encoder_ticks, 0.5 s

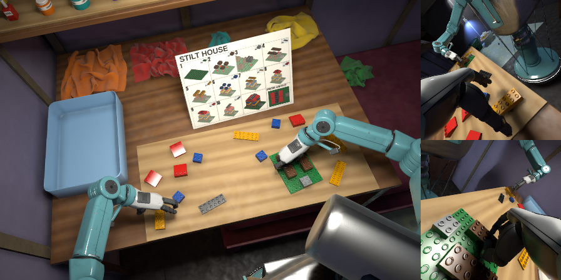R joints 82 33 -80 88 104 -64 -57, 497 -67 816, 1 3 -100, -23 97 3, 8, tips 18 30 106, 18 62 108, 6 45 63. L joints 84 80 -81 92 124 -80 -91, 421 402 852, 0 0 -100, 12 99 0, 96, tips 15 12 123, 24 -105 125, 6 -106 125. Torso joints 217. Base. Camera 114 217 1851, 46 -4 -89, -20 -98 -7
2975,2423,1140,3053,3230,1325,1397,8,18,30,106,18,62,108,6,45,63,3002,2954,1123,3090,3457,1141,1010,96,15,12,123,24,-105,125,6,-106,125,217,0,0,2048

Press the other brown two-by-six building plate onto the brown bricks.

2972,2422,1138,3051,3229,1327,1394,0,18,34,105,19,57,106,6,45,64,2996,2956,1121,3091,3457,1148,1008,79,15,-3,124,24,-92,125,6,-93,125,217,0,0,2048
